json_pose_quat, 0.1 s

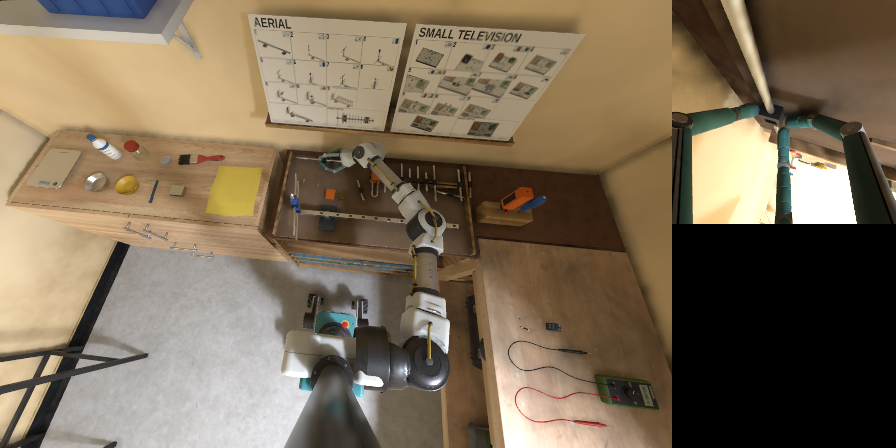R 826 139 26, 21 78 -59, -93 35 12, 25, tips 0 -40 199, 7 4 199, -8 4 199. Base. Camera 163 1 934, 36 4 -93, 10 -99 0
{"arm": {"position": [0.826, 0.139, 0.026], "rotation": [0.339, -0.486, 0.747, 0.302], "gripper": 0.025, "thumb": [0.000, -0.040, 0.199], "index": [0.007, 0.004, 0.199], "middle": [-0.008, 0.004, 0.199]}, "base": [0.000, 0.000, 0.000]}

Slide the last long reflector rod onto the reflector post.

{"arm": {"position": [0.825, 0.139, 0.026], "gripper": 0.021, "thumb": [0.000, -0.033, 0.199], "index": [0.008, 0.004, 0.199]}}
